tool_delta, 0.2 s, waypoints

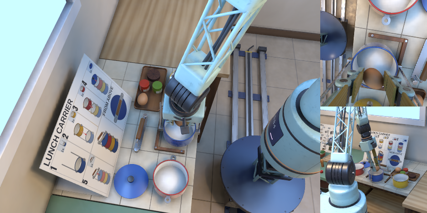R 83 889 463, 3 97 25, -99 0 13, 48. Camera 1836, 1 86 51, 100 -1 0

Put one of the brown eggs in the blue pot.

R499500525501501502496
